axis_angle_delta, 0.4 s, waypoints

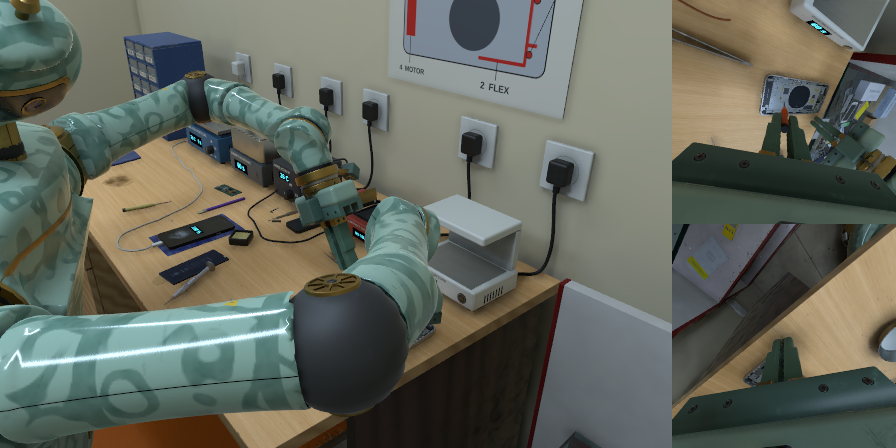R 582 -77 13, 2 13 -99, -99 14 0, 3. L 567 81 78, 20 -44 -88, 36 -80 48, 10. Base. Camera 346 -630 529, 24 85 -46, 96 -28 -2

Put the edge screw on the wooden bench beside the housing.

right position: 0.0 0.1 0.5; rotation: -0.02 0.09 1.00 0.5; gripper: 1.0
left position: 0.0 0.0 0.0; rotation: 0.96 -0.10 0.25 0.1; gripper: 0.0
base: 0.0 0.0 0.0
